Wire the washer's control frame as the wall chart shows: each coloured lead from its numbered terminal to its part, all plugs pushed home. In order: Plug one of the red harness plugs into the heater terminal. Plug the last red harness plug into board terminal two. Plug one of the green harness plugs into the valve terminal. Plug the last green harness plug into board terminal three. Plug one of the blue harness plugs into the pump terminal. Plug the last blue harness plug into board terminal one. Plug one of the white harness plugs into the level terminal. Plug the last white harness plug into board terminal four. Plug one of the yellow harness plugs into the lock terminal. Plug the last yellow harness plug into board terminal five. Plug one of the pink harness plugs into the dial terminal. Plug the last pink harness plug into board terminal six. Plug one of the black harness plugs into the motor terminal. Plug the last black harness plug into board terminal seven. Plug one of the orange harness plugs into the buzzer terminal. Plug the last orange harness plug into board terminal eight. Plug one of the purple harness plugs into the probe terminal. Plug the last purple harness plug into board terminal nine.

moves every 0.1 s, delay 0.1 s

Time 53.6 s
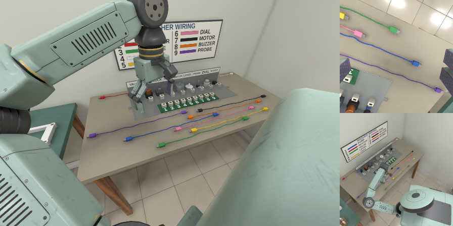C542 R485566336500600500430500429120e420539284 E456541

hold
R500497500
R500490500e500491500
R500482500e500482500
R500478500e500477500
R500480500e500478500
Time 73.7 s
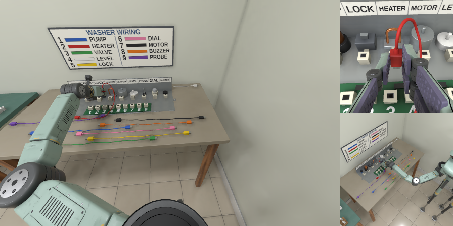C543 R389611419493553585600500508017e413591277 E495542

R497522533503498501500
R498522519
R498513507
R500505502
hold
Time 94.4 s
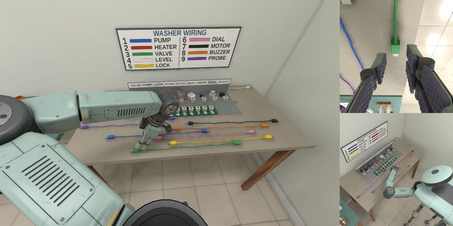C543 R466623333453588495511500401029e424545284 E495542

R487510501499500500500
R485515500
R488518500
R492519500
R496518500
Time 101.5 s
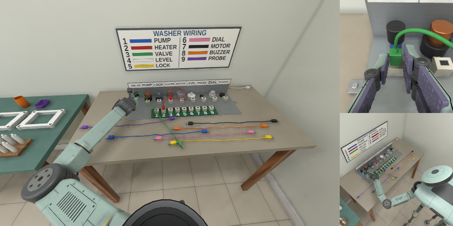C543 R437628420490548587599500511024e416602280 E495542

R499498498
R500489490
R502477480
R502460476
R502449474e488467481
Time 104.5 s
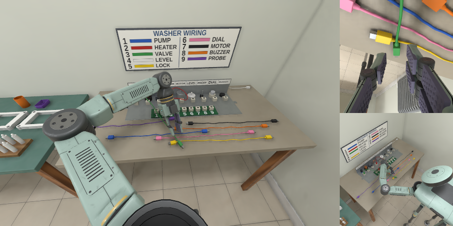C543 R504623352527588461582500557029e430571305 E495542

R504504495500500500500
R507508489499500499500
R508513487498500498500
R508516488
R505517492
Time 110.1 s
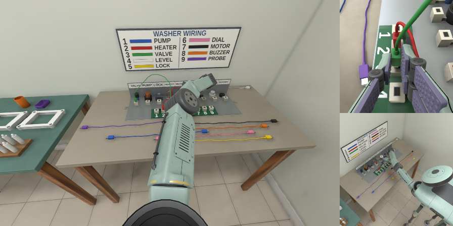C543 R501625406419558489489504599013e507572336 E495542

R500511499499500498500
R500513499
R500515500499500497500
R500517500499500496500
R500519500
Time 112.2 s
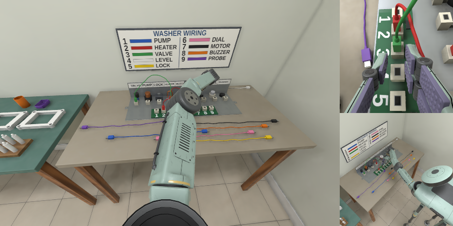C543 R509623407430571489490506599025e508569335 E495542

R513457465500500493500
R504468452500501496500
R499481446500504496504
R490490450499513494500
R480495459498522491500
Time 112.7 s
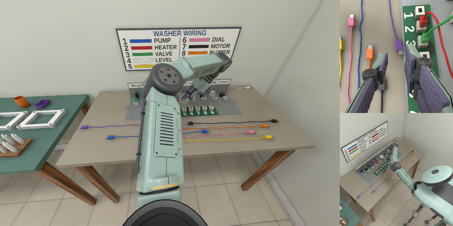C543 R517605388441581493495505600025e489547329 E495542

R474500468497528489500e429486473
R473502476496530489500e428508476
R472504482494531489500e429521476
R471504485493531489500e437520472
R470504487493532490500e444517468
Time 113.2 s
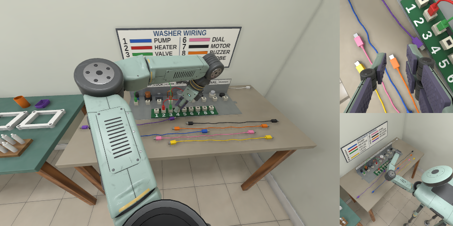C543 R505604372459590515544506589029e454543315 E495542

R470504488492531491500e451519468
R470504489491531492500e458523470
R471504490490531493500
R470504490490532495500e472518474
R470504491489532496500e479512477
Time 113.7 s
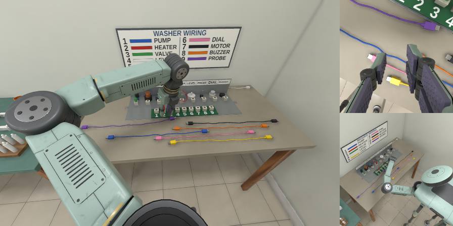C543 R489605365485597517587505548029e429554297 E495542

R469504491489532497500e484513482
R469504491489531498500e487515487
R467504492488532500500e491512492
R467504493488532502500e497496493
R466505493488532503500e499491493
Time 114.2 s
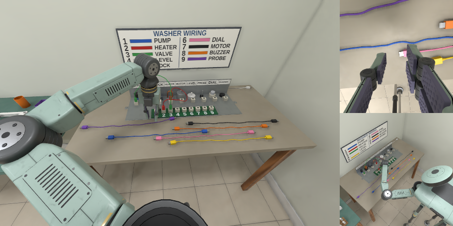C543 R473607360497600502600503491029e420562288 E495542

R466504494489531504500e500490494
R465504495489532505500e501491497
R465505495490532506500e504482496
R464507495491532508500e503484494
R464508496492531509500e500493494
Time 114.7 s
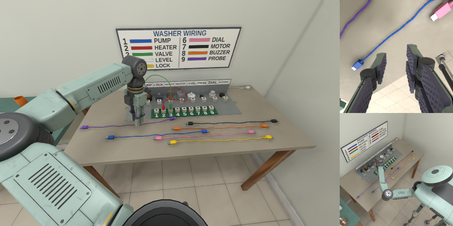C543 R454610356486598486578502437029e421555285 E495542

R464510496493532509500
R464513496494532510500
R467516497495528510500
R470520498497525509500
R477520498498519507500
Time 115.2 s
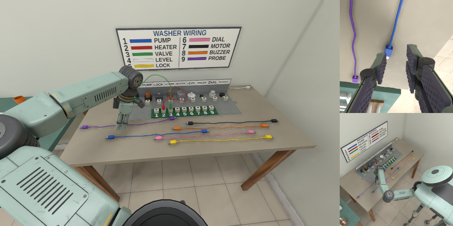C543 R435616353462592488531501405029e419554280 E495542

R484518499499513505500
R493511500500507502500
R498504500
R500500500500500500500
hold
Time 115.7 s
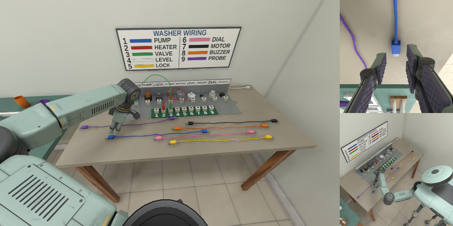C543 R428623353453588495510500401029e417556276 E495542

R500501500
R495504499
R488509499
R485515499500499500500
R485518500
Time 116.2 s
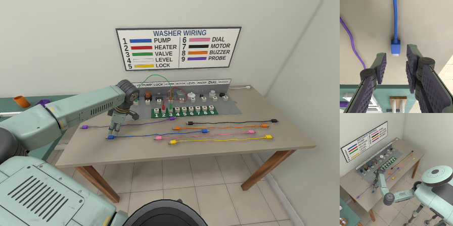C543 R426625352453588495511500401029e416556275 E495542

R490519500
R495518500
R499515500
R500509500
R500504500
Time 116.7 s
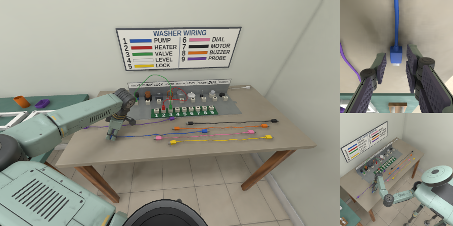C543 R421635352453588494511500401029e415561275 E495542

hold
hold
R500500500500500500471
hold
hold
hold
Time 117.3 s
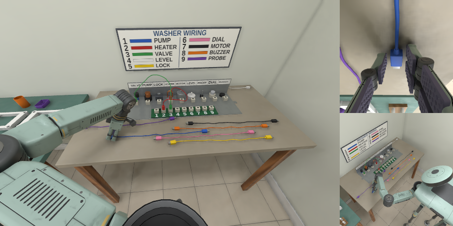C543 R421636352453588495511500401024e414562275 E495542

hold
hold
hold
hold
hold
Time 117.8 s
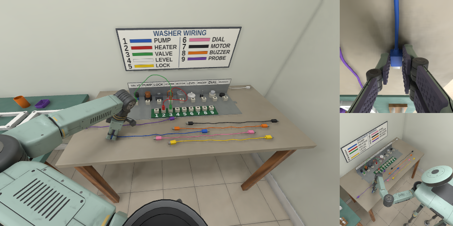C543 R421636352453588495511500401017e414562275 E495542

hold
R502487501500497497500
R505474502501493493500
R510468504503486486500
R513469506504480480500
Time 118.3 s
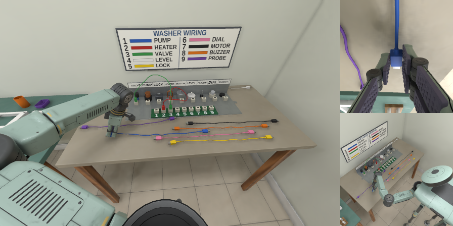C543 R423628353460591493519500402017e415560274 E495542

R516472509506477477500
R518477510509476477500
R520482511511476479500
R521485512513476480500
R523487514515476481500
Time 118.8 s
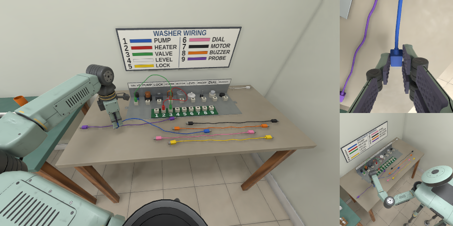C543 R432616358501600501558500419017e413563271 E495542

R524489515516477482500e491521480
R525490516518477484500e491523477
R525492517519476485500e492522475
R526493518521476487500e494520476
R526493519522477489500e495520478
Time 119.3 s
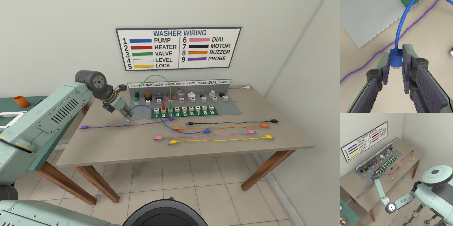C543 R445610367521590538588500452017e409573260 E495542

R525493522523477492500e497517486
R524493527523477493500
R523494535523478495500
R520494543522479497500
R514495551518484499500
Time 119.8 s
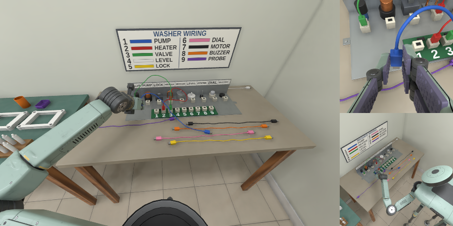C543 R457607383506564577600500492017e408581257 E495542

R507497558513488500500
R500503562508492501500
R497511560505495502500e519512546
R496522551504497501500e517514535
R497530538503498501500
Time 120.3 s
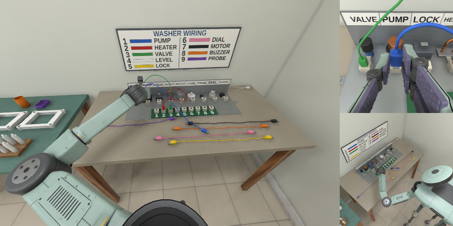C543 R458608413492550586600499510017e415589282 E495542

R498531523
R499527512
R500516504
hold
hold
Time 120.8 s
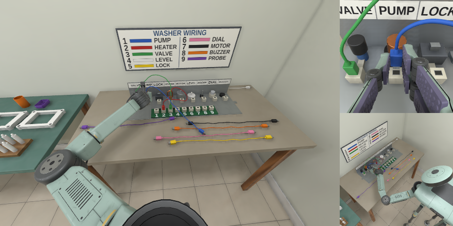C543 R457620422491548587599499511017e419598289 E495542

hold
R500505497500501501500
R500508495
R500509498
R500509503
R500509505
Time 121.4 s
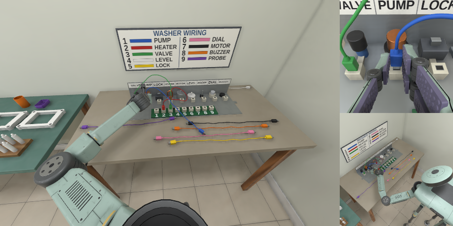C543 R457623421491548587599501510017e419600288 E495542

R500508504
R500507501
R500508500
R500510499
R500510499e500501499
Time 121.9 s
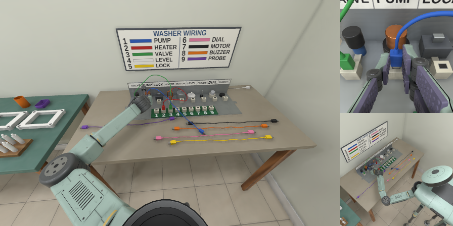C543 R457626422491547588599501510017e420602289 E495542

R500512499498500500500
R500514500496500500500
R500516500
R500514500496500499500
R500515500
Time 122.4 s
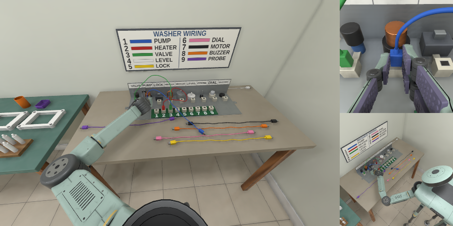C543 R457628423491546588600501510017e420603289 E495542

hold
hold
R500508500497500500500
R500503500499500500512
R500501500
hold
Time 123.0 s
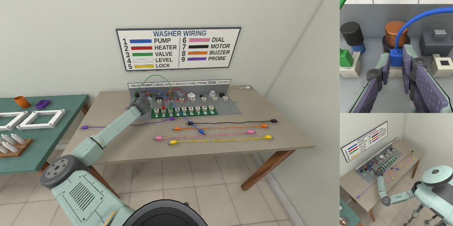C543 R457628422491546588600500510018e420604288 E495542

hold
R500499499
R501490490
R502478481
R501462477e489477488
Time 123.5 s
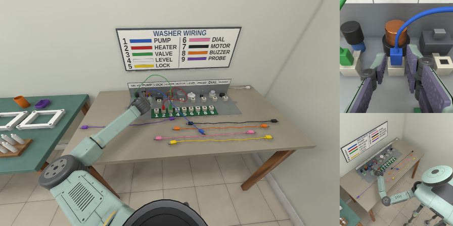C543 R457627420491547588600500510029e419603287 E495542

R501451476e488469487
R503451467499500500500e487467482
R504460456498500500500
R504473447496500500500
R505484442493500500500
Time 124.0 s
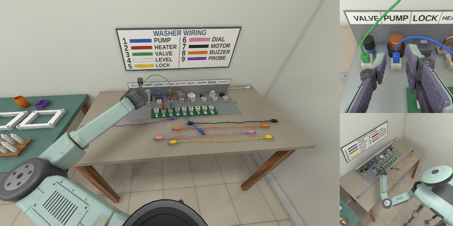C543 R458604404491548587600501510029e413589277 E495542

R508491440487499499500
R513496445481497498500e497463486
R525502455476493497500
R535507466473490496500
R542509474472488495500
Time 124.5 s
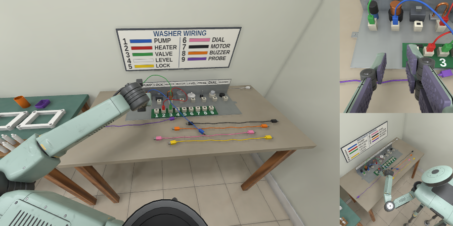C543 R466601375489569572599500515029e410575268 E495542

R544509480473486494500
R547509485473486493500
R548510490473486492500
R548509497475486490500
R548509502476486489500
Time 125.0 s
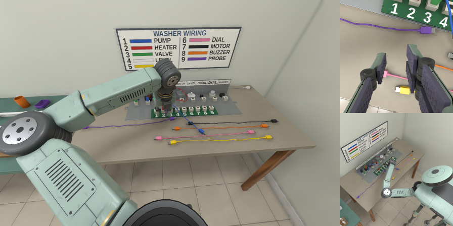C543 R489605366488595527593501538029e425562296 E495542

R549510508476486487500e539504541
R549510513477486486500e539504536
R548511515479486486500e537511532
R548515514481487485500
R542522509484489486500
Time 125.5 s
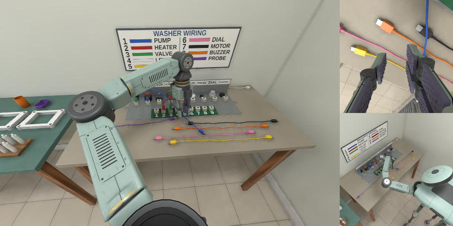C543 R515610371511598484580501560029e445564318 E495542

R536526504487490487500
R525525499491493490500
R514521496495496494500
R507513496
R502504498500499499500
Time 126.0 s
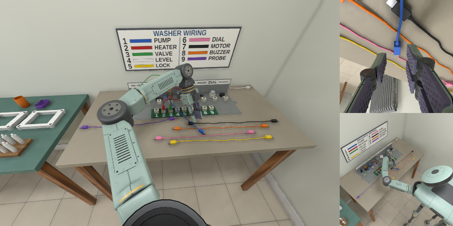C543 R532622373533589467570500572029e453578325 E495542

hold
hold
R505505496498501498496
R509510491496501495500
R511515489494502494500
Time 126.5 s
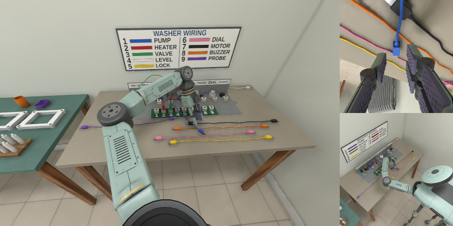C543 R533624372535587466569500572029e452580325 E495542

R510517490495502495500
R508518493497501497500
R504517496
R501514499
R500510500
